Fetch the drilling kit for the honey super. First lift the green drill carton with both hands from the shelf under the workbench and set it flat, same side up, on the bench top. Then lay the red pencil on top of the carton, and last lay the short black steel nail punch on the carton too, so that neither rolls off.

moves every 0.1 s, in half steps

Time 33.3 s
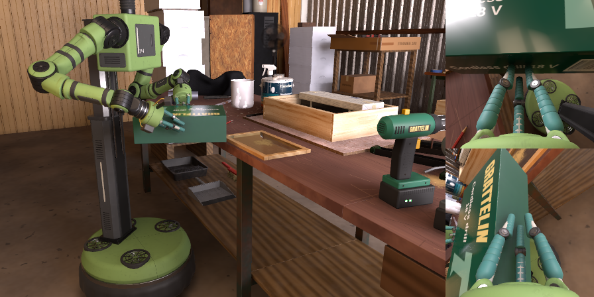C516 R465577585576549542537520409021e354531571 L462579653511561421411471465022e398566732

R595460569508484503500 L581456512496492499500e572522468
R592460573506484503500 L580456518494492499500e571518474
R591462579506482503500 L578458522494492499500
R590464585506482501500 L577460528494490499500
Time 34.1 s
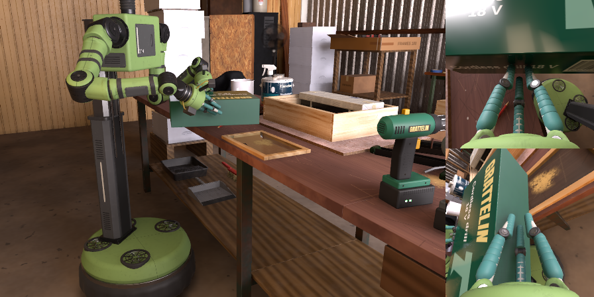C516 R498565602571549551547520414021e388539567 L487567669519561423415471456022e421571731

R572478614508480501500 L554474557494488499500e536500514
R567480619506480501500 L550478560494488499500e529500521
R560482626506480501500 L542482567494488499500e520498525
R551486631506480501500 L536486572496488497500e512496530
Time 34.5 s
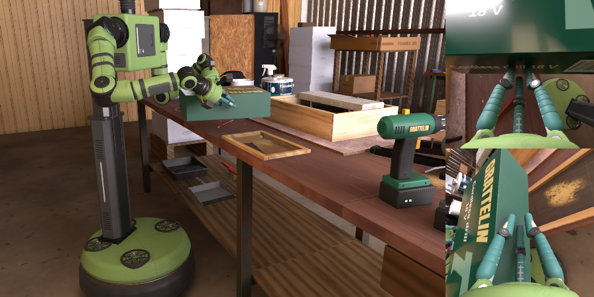C516 R511562616567549556553521418021e404544572 L496563683525560424419470450022e427571736

R542490636506480501500 L527490577496488497500e503496533
R536492639506480503500 L521492578496488497500e495496534
R529496642506480503500 L514496581496488497500e487494534
R521498645506480503500 L507500584496488497500e476490551
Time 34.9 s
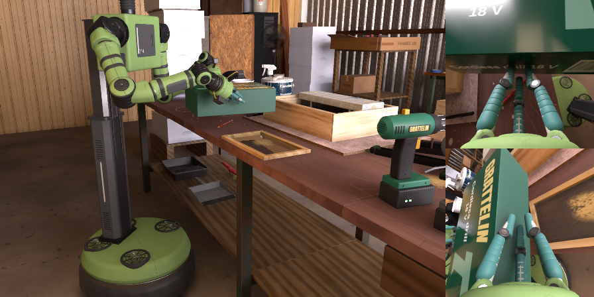C516 R519561634562549561559521422021e418546580 L499562699531560426423470444022e426570743

R512504647506480501500 L501504585496488497500e464484563
R504504648504480501500 L495506588496488497500e457482556
R498506649504480501500 L491508588496488497500
R492508648506480503500 L487510587496488497500
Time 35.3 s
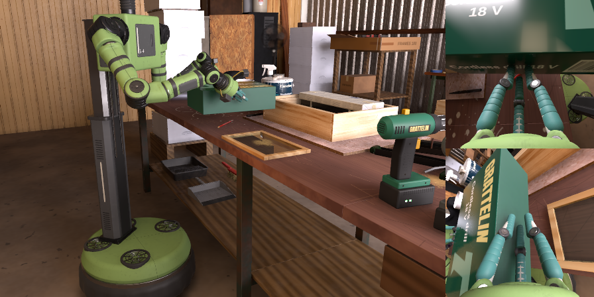C516 R523562653558549565565520426021e427548590 L498563717536560429427470438022e419567754

R486512648506480503500 L483512586496490497500
R480512647506480503500 L479514586498490498500
R474514648506482503500 L473518587498490498500e458488512
R470514647506482503500 L471518587498490498500e459488506
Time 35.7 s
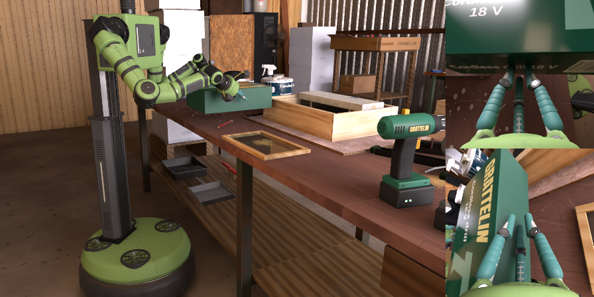C516 R523565673553549569569521431021e432550600 L494566735541560431431470434022e411564759

R466516645506482503500 L469520586496490497500e463488504
R464516644506482503500 L469520584496492497500
R460518642506482503500 L465522582496492497500e457478520
R456520641504482503500 L463524581498492498500e451470527
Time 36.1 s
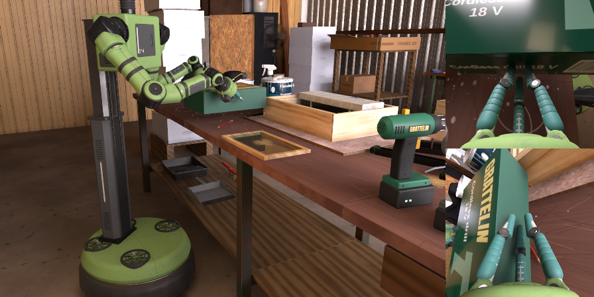C516 R520569692549550572573521435021e436552611 L488570753544560433435470430022e404561761

R452520640504484503500 L459524581498492498500
R452518642506484501500 L459524583498492498500
R450520640506484503500 L459526581498492498500
R449520634506484503500 L462528577498492498500
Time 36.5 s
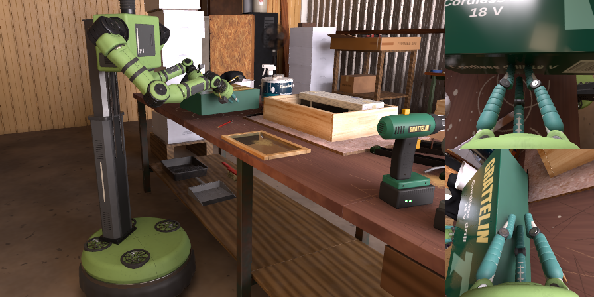C516 R515574711545550574577521440021e437554623 L479574770548560436439470426022e397555766

R451524622506486503500 L466532566498494498500
R454530606506486501500 L472538554498496498500
R463536583e506494543 L485544532498498498500
R470538562e511488524 L496546514498498498500
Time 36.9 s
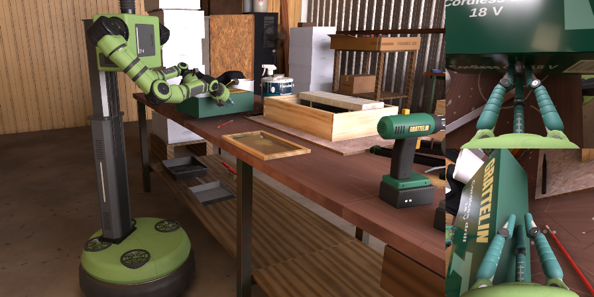C516 R511580726542550576580520443021e437554633 L472580782551560438443470424022e395553768

R475534543e512488512 L505544495
R479528531e511490508 L508538485
R480520527 L511530481
R480514527 L511524481
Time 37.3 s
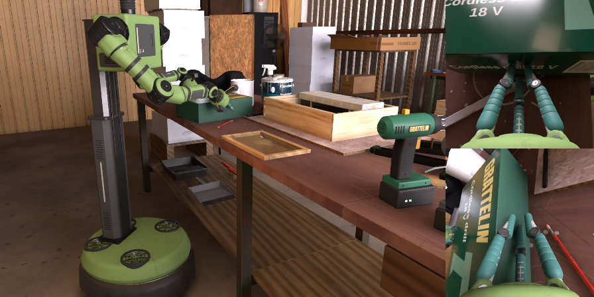C516 R510587728541550576580520443021e439552633 L471587784552560439443470423022e395554767

R480508527 L513516484
R480510525 L513512482
hold
R482508526501492504500
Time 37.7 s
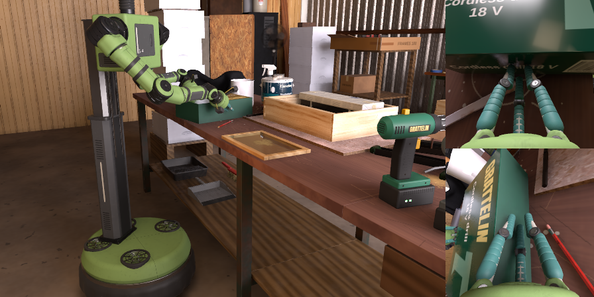C516 R510587728542548577580521444021e439552634 L471588784552559439443470423021e396554767

hold
R482508526
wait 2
R485506522 L510510485
R489506517500494502505 L507508491500502500508
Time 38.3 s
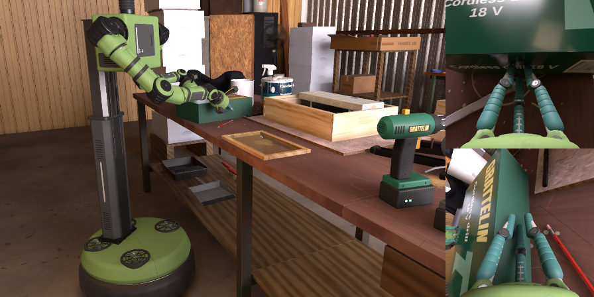C516 R510587728541547578580522444020e439552633 L471588784553559439443470423022e396554767

R495502505500496502500 L502504498
R503496494500498500510 L495498507500500500515
R513482482 L489482519
R521468471502498500500 L484464526
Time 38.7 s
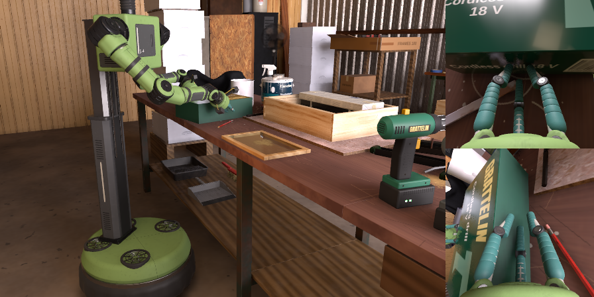C516 R511587727541547578580523445031e439552632 L471588785553558438443470423036e395554767

R525470453508496503500 L479452529e479466531
R521484444513492506500 L482452528e479464531
R517504430519488511500 L486456528
R506522418520488517500 L490460529500498500500
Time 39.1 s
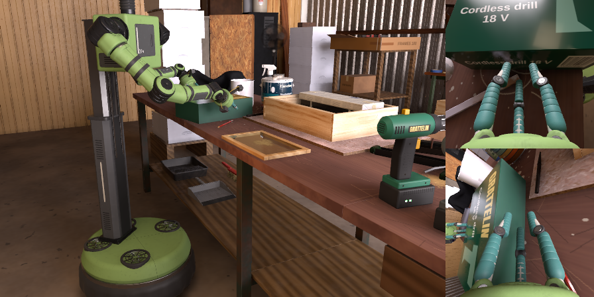C516 R514583720537544581581527448032e441550626 L468581790553559438443471423038e392548772

R491530410511494522500 L492462529
R475528411500500526500 L492464529
R461520421484510526500 L492468525502500500500
R453514434474516524500 L490474523
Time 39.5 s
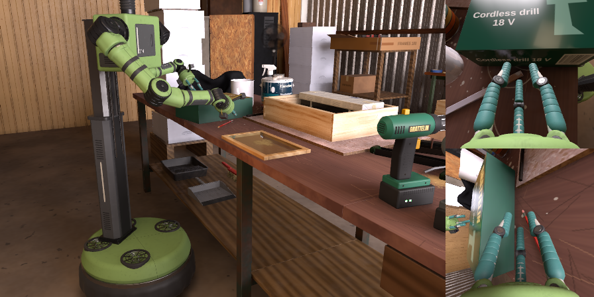C516 R511588703529547583577541450032e439551615 L466574795553559439444471423038e392545776

R451504450471520520500 L493480517
R455500463471520518500 L496484516
R465498475476516513500 L498488512500498500500
R478498485482512509500 L499492508
